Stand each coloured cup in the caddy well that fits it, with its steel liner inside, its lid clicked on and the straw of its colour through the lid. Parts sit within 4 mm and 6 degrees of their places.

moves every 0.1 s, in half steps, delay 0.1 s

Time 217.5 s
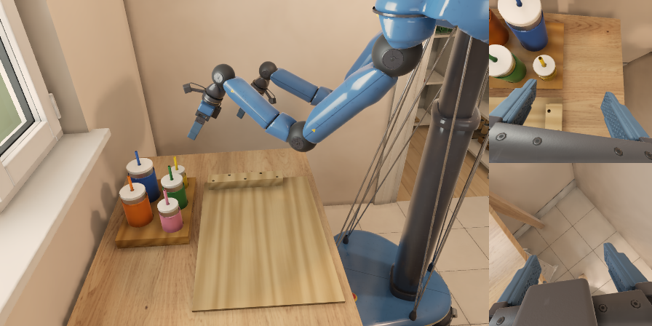C533 R487675623455587518546506588094e585648585 L444648533448586506511500599094e535638497

hold
hold
hold
hold
hold
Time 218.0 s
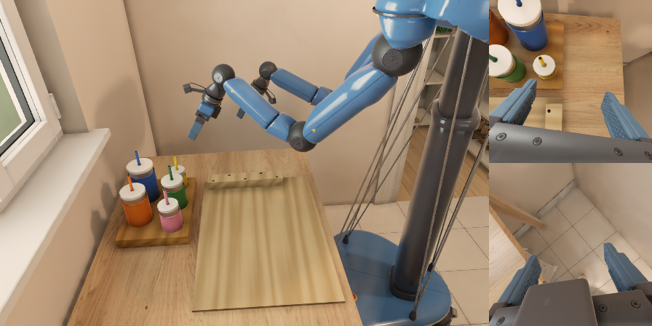C533 R487675623455587518546506588094e585648585 L444648533448586506511500599094e535638497

done
